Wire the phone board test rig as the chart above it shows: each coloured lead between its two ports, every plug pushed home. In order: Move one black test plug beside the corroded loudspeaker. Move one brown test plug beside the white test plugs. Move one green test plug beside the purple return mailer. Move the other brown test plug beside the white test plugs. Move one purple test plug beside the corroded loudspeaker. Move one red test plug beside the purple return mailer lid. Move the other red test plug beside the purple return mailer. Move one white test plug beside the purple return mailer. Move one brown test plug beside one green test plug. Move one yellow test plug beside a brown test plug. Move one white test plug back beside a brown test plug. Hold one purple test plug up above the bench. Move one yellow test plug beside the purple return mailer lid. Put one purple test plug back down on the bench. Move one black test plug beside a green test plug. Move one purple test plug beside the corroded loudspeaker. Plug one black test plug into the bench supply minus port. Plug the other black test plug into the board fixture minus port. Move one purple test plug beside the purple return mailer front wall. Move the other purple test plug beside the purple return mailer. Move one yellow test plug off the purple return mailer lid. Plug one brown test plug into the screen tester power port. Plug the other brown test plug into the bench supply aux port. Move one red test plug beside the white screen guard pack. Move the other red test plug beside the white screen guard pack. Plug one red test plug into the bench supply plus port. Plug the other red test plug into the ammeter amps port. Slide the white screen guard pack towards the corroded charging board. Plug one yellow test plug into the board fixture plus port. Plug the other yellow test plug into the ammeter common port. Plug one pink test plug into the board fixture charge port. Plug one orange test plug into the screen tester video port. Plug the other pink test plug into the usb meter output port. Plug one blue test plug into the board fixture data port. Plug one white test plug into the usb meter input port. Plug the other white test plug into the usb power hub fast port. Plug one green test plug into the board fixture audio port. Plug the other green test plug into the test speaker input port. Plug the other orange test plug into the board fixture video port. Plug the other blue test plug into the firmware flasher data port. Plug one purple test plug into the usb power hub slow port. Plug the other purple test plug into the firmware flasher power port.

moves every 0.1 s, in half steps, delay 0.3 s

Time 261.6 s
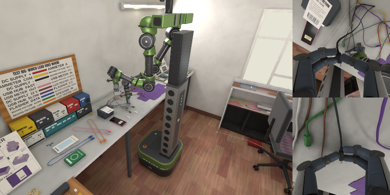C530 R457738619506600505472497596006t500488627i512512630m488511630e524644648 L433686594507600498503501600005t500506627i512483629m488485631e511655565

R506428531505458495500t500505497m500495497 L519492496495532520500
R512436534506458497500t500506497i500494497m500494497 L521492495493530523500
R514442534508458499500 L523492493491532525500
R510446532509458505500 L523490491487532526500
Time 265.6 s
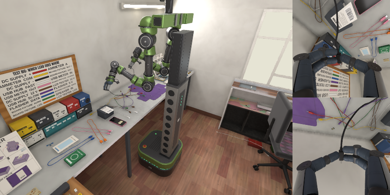C530 R459654672453588507476495403006t500488627i512511630m488511631e551654656 L411670564453588492526506404005t500506627i512483629m488485631e509655564

hold
hold
hold
hold
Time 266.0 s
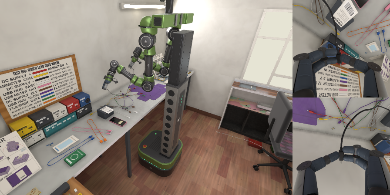C530 R459654672453588507477496403006t500488627i512511630m488511631e552654656 L408668564453588499510504401005t500506627i512483629m488485631e509655565

hold
hold
R504500501 L504498499
hold
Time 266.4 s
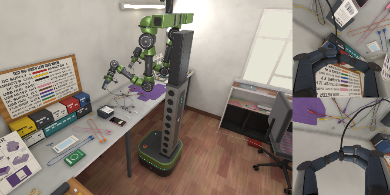C530 R459654672453588508477496403006t500488627i512511630m488511631e552654656 L408667564452588499509504401005t500506627i512483629m488485631e509655565

hold
L504498501
hold
hold
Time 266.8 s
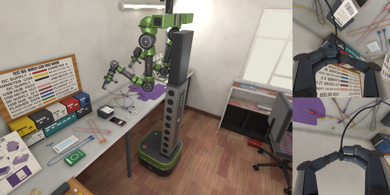C530 R459654672453588508477496403006t500488627i512511630m488511631e552654656 L408667564452588499510504401005t500506627i512483629m488485631e509655565

hold
hold
hold
hold
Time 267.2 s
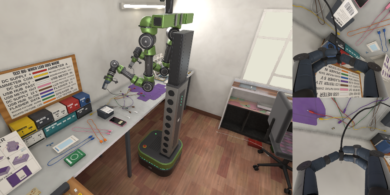C530 R459654672453588508477496403006t500488627i512511630m488511631e552654656 L408667564452588499510504401005t500506627i512483629m488485631e509655565

hold
hold
hold
hold
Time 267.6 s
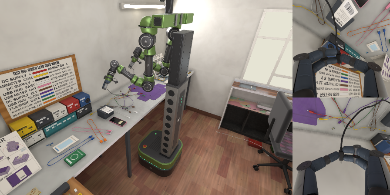C530 R459654672453588508477496403006t500488627i512511630m488511631e552654656 L408667564452588499510504401005t500506627i512483629m488485631e509655565

hold
B499501500
B494508503
B485519507
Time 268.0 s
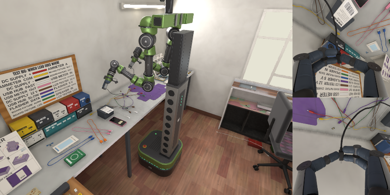C530 R459654672453588508477496403006t500488627i512511630m488511631e552654656 L408667564452588499510504401005t500506627i512483629m488485631e509655565

R503496492500500500500 B475531512
B468540515
B464545517
B464545517
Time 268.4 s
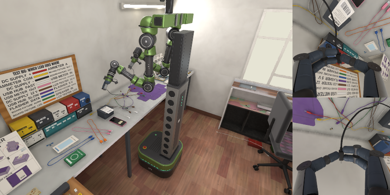C530 R459654667453588506478495403006t500488627i512511630m488511631e552654651 L409667558452588498511504401005t500506627i512483629m488485631e510655560

B468540515
B476531512
B485519508
hold
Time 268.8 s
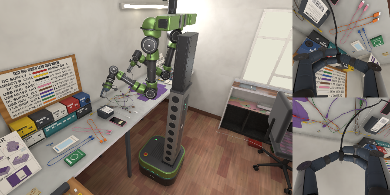C530 R458653635452588505483496402006t500488627i512511630m488511631e551654629 L414668524452588497516505401005t500506627i512483629m488485631e514655535

hold
hold
hold
hold
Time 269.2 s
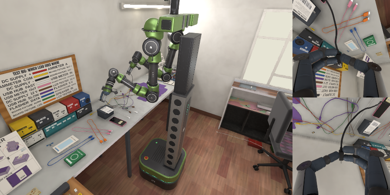C530 R458653625452588504485496401006t500488627i512511630m488511631e552654617 L416667513452588496518505402005t500506627i512483629m488485631e516655522

hold
hold
hold
hold
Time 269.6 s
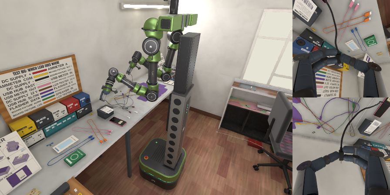C530 R457654627452588503485495401006t500488627i512511630m488511631e551654617 L416667515452588495518504402005t500506627i512483629m488485631e516655523

hold
hold
hold
R504498497
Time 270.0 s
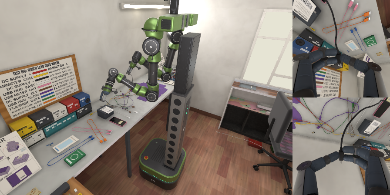C530 R457654626452588503485496401006t500488627i512511630m488511631e551654617 L416667514452588495518504402005t500506627i512483629m488485631e516655523

hold
hold
hold
hold
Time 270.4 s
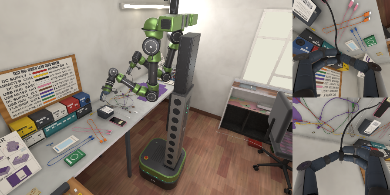C530 R458654626452588503485496401006t500488627i512511630m488511631e551654617 L416667514452588495518504402005t500506627i512483629m488485631e516655523

hold
hold
hold
hold
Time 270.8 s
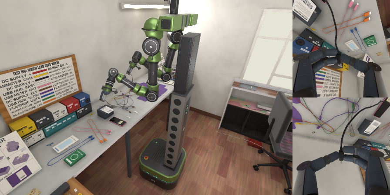C530 R457654626452588503485496401006t500488627i512511630m488511631e551654617 L416667514452588495518504402005t500506627i512483629m488485631e516655523

B499503501
B498509503
B496516506
B494524509
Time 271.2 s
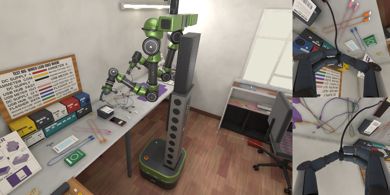C530 R458654626452588503485496401006t500488627i512511630m488511631e551654617 L416667514452588495518504402005t500506627i512483629m488485631e516655523

B492532512
B491540515
B489546518
B487551520
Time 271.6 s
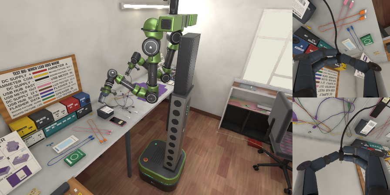C530 R455654617452588502487495401006t500488627i512511630m488511631e549654611 L415667505452588494520504402005t500506627i512483629m488485631e515655516

B486555521
B485559522
B484562523
B484564525
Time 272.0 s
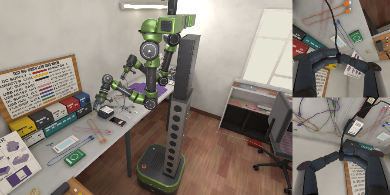C530 R446654591452588500492495400006t500488627i512511630m488511631e541654592 L413667477453588492525504403005t500506627i512483629m488485631e513655496

B483566525
B483566525
B484565524
B485562524
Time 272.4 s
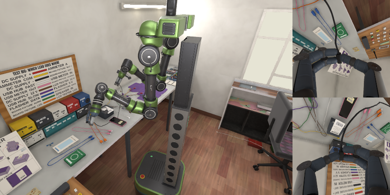C530 R439654562452588497498496400006t500488627i512511630m488511631e533654565 L412667445453588489531504405005t500506627i512483629m488485631e511655467

B485559523
B485555521
B487551519
B489545517
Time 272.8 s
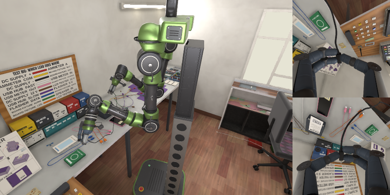C530 R431654521453588493506496400006t500488627i512511630m488511631e525654536 L414668403455588486538505408005t500506627i512483629m488485631e510655437

B491538515
B492532512
B494525509
B496517506
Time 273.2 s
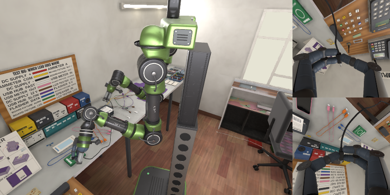C530 R428654493453588491512496401006t500488627i512511630m488511631e521654513 L418667375455588483543505410005t500506627i512483629m488485631e512655412

B498508504
B502502502
B509500502
B517501503
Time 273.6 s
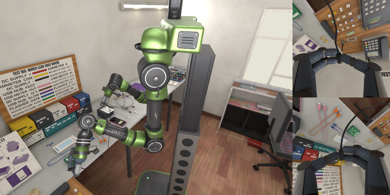C530 R427654482454588490514496401006t500488627i512511630m488511631e520654501 L419668362456588482545505411005t500506627i512483629m488485631e513655400

B526502505
B534503507
B541504509
B547505510
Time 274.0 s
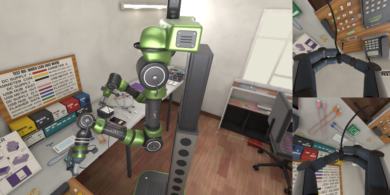C530 R424653482453588489515496401006t500488627i512511630m488511631e516654501 L417667363456588481546505411005t500506627i512483629m488485631e510655400

B552505511
B556505512
B559506512
B560506512
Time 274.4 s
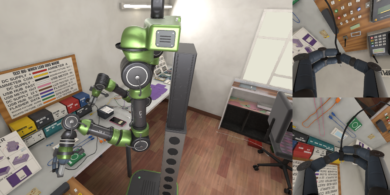C530 R407654480454588488517496402006t500488627i512511630m488511631e498654502 L403667361456588481548505412005t500506627i512483629m488485631e495655401

B560506513
B559506513
B557506512
B553505511
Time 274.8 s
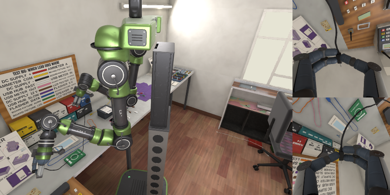C530 R378654478454588486521496402006t500488627i512511630m488511631e472654503 L378667359457588479551504414005t500506627i512483629m488485631e472655402

B549504510
B543504509
B536503508
B528502506
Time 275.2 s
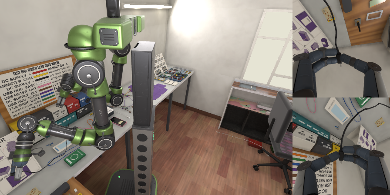C530 R356654475455588485524496403006t500488627i512511630m488511631e446654503 L360668356458588478554504416005t500506627i512483629m488485631e450655403

B519502504
B511501502
hold
hold
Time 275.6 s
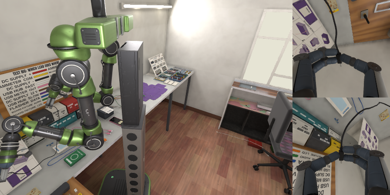C530 R338654473455588484526496404006t500488627i512511630m488511631e429654503 L346668354459588476556504417005t500506627i512483629m488485631e436655403

hold
hold
hold
hold
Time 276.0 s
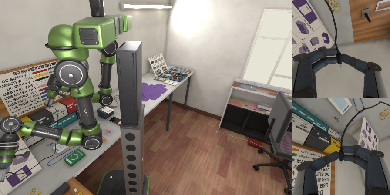C530 R337654473455588484527496404006t500488627i512511630m488511631e426654503 L345667354458588476556505418005t500506627i512483629m488485631e433655403

hold
hold
R505518505500508498500 L500500512503508494500
R501540510501518494500 L495506526505518489500
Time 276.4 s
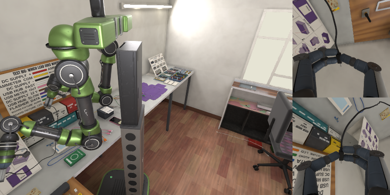C530 R337654473455588484527496404006t500488627i512511630m488511631e426654503 L344668354459588476556504418005t500506627i512483629m488485631e433655403

R498576518502526488500 L482512546509532479500
R493602525502532482500 L474520563512546469500
R490628533503536478500 L463526582514558457500
R487642537503538478500 L462528594512564451500
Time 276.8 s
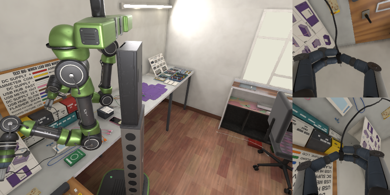C530 R337658473456589486521495402006t500488627i512511630m488511631e426654503 L344668356461590480552504415005t500506627i512483629m488485631e432655402

R487652541501540476500t500505498 L462528594508564451500
R487656541501544476500i500494497m500495497 L467524586506560456500
R491654541499546474500t500506497i500493496m500494497 L473520569503548464500
R495650542499548474500 L481514552501534474500
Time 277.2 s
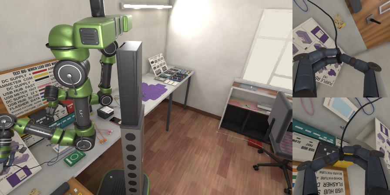C530 R335678479465593495501496400006t500488627i512511630m488511631e426654504 L338673369479598496524501403005t500506627i512483629m488485631e425655401

R501640540497546473500 L490508531500520486500
R503626537499544476500
R504602529499536480500
R501578520498526486500
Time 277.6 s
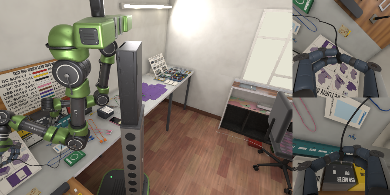C530 R333704485479598503475497403005t500488627i512511630m488510631e420653503 L334676380499600500498500400005t500506627i512483629m488485631e416654401

R500546512497516492500
R499522506 L502498500
Rt500505498i500494497m500495498
Rt500503499i500495497m500496498
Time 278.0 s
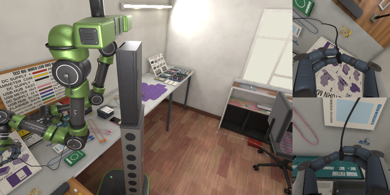C530 R333720489490599505458500409005t500488627i512511630m488510631e412650501 L334677381500600500495500400005t500506627i512483629m488485631e415654401

hold
Rt500504499
hold
hold
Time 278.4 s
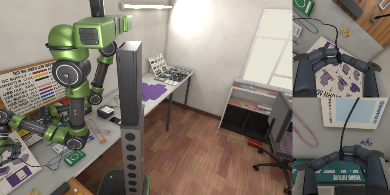C530 R333722490492600504454500411005t500488628i512511630m488511631e410650501 L334676381500600500495500400005t500506627i512483629m488485631e415654401

R489508505 L500498516500504500500
R476518511 L496498534500510500500
R459534521 L491498557500516500500
R450542528 L487500571500522500500
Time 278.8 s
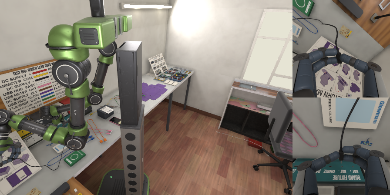C530 R333723490492600504454500411006t500488628i512511630m488511631e410650501 L334676381500600500495500400005t500506627i512483629m488485631e415654401

R450544532t500505498 L489500569500520500500
R454540530t500506497 L493500558500518500500
R462534527t500506496i500494497m500495497 L497498536
R469526522t500506496m500494497
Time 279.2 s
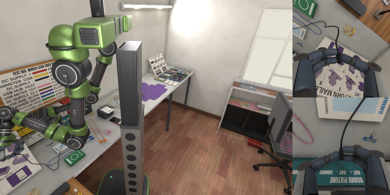C530 R326728493492600504454500411006t500488628i512511630m488511631e403647500 L332677390500600500486500401005t500506627i512483629m488485631e414654402

R482516514
Ri500493496
R499502504t500503499i500495497m500496498
hold
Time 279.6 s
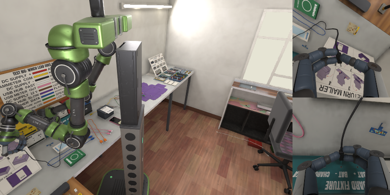C530 R320734497492600504454500411005t500489627i512512630m488511631e393642499 L331677396500600500480500402005t500506627i512483629m488485631e414654403

hold
R502498500
hold
hold
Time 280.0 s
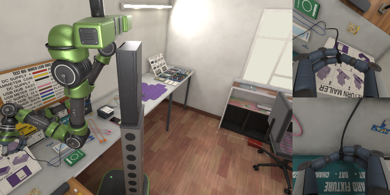C530 R319735498492600504454500411005t500488628i512512630m488511631e391641499 L331677396500600500480500402005t500506627i512483629m488485631e414654403

hold
R500496500
R496492501
R494492503500502500500
R494492503
R493496505
R493496505
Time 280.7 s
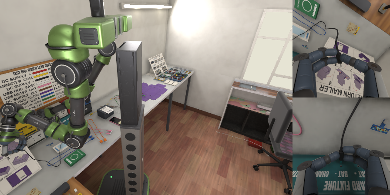C530 R319734498492600504454500411005t500488628i512512630m488511631e391641499 L331677396500600500480500402005t500506627i512483629m488485631e414654403

R493498507
R493498507
hold
hold
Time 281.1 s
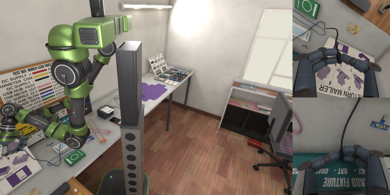C530 R317734499492600504454500411005t500488628i512512630m488511631e389640499 L331677396500600500480500402005t500506627i512483629m488485631e414654403

Rt500505497
Rt500506497i500494497m500495498
Rt500506496i500493496m500495497
Rt500506497
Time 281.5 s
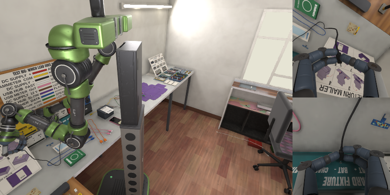C530 R317734499492600504454500411005t500488628i512512630m488511631e388639499 L331677395500600500480500402005t500506627i512483629m488485631e414654403

hold
hold
R500496502t500509494i500490494m500491495
R498494502t500512492i500487493m500489494
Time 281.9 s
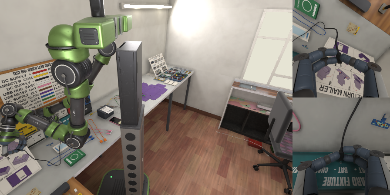C530 R316734499492600504454500411005t500489627i512512630m488510631e388639499 L331677395500600500480500402005t500506627i512483629m488485631e414654403

R495494505
R491494507t500512493i500487493
R489494511i500488493m500488492
R487494510
R486494512
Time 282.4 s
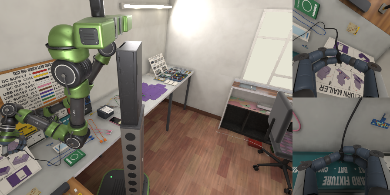C530 R316733499492600504454500411004t500490626i512511630m488510631e388639499 L331677395500600500480500402005t500506627i512483629m488485631e414654403

R482492512
R480490514
R478490515
hold
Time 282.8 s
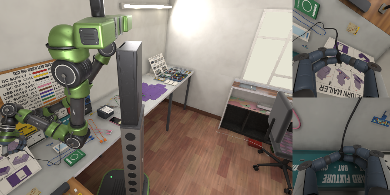C530 R315733500493600504454500411003t500490626i512512630m488510631e386638499 L331677395500600500480500402005t500506627i512483629m488485631e414654403

hold
hold
hold
R489494507
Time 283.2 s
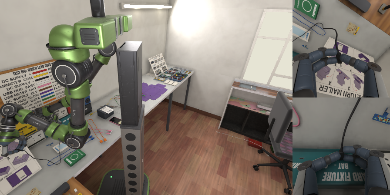C530 R314733501492600505454501411004t500490626i512512630m488510631e385637499 L331677395500600500480500402005t500506627i512483629m488485631e414654403

R496498503
hold
R496498503
hold
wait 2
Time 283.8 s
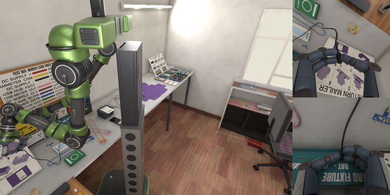C530 R314733501492600505454501411003t500490626i512512630m488510631e385637499 L331677395500600500480500402005t500506627i512483629m488485631e414654403

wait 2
Rt500510494i500489494m500489493 L503490521500506502500
R496496503t500503498i500496497m500496496 L505480541499512506500
Rt500494503i500503500m500504499 L509464574501522510500
Rt500492503i500506500m500507499 L513454601500528514500
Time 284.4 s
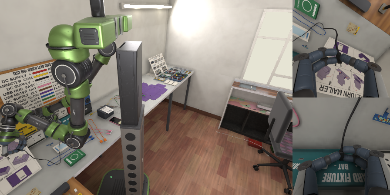C530 R314733501492600505454500411003t500490626i512512630m488510631e385637499 L331677395500600500480500402005t500506627i512483629m488485631e414654403

Rt500491504i500506501m500507500 L515444617502534516500
R500496502t500494502m500507500 L517444619502534518500
R504490497t500498501m500506501 L513452601502530514500
R513482490i500501500 L510464576503522510500
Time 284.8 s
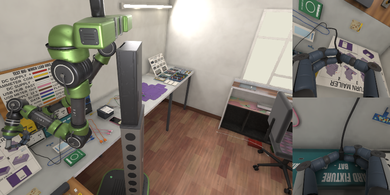C530 R314733501492600505454500411010t500486628i512514630m488513630e385637499 L332672405495600500471499404005t500506627i512483629m488485631e416654405

R529466480i500499500 L506478545503514506500
R548448472i500499500m500500501
R568426472500494502500m500498500
R583406480501486506500m500497500
